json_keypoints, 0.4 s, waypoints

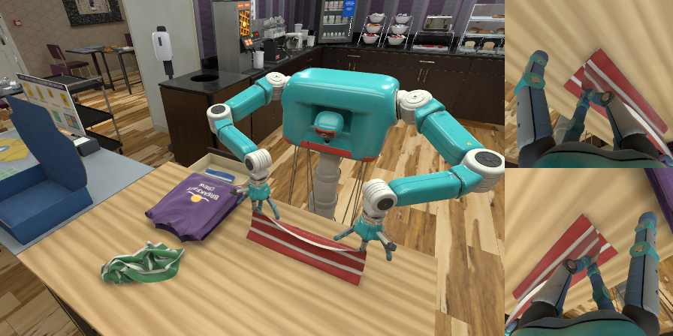R 476 -119 919, 0 1 -100, -100 -2 0, 0, tips 0 -4 124, 85 0 118, 0 4 127, -76 0 122. L 467 249 917, -1 0 -100, 100 2 -1, 0, tips 0 1 123, 75 0 122, 0 -6 128, -83 0 119. Base. Camera 1112 249 1590, -71 -44 -55, -51 86 -2
{"right": {"points": [476.0, -119.1, 1039.0, 486.5, -118.3, 919.1, 466.5, -118.7, 919.0], "thumb": [0.0, -3.9, 124.4], "index": [85.1, 0.0, 117.5], "middle": [0.0, 3.6, 126.9], "ring": [-75.7, 0.0, 121.7]}, "left": {"points": [468.4, 248.7, 1037.0, 477.2, 248.8, 916.9, 457.2, 248.4, 917.1], "thumb": [0.0, 1.4, 122.8], "index": [75.1, 0.0, 121.7], "middle": [0.0, -5.9, 127.7], "ring": [-82.8, 0.0, 119.0]}, "base": [0.0, 0.0, 0.000]}

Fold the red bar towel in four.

{"right": {"points": [450.3, -122.8, 1041.1, 474.1, -121.1, 923.1, 454.2, -121.4, 920.7], "thumb": [0.0, 22.8, 103.6], "index": [85.0, 0.0, 117.6], "middle": [0.0, -38.7, 91.4], "ring": [-75.4, 0.0, 121.9]}, "left": {"points": [440.6, 249.9, 1040.1, 463.8, 250.1, 921.9, 443.9, 249.7, 919.7], "thumb": [0.0, -22.4, 103.8], "index": [75.0, 0.0, 121.7], "middle": [0.0, 38.4, 92.0], "ring": [-85.4, 0.0, 116.9]}, "base": [0.0, 0.0, -0.001]}
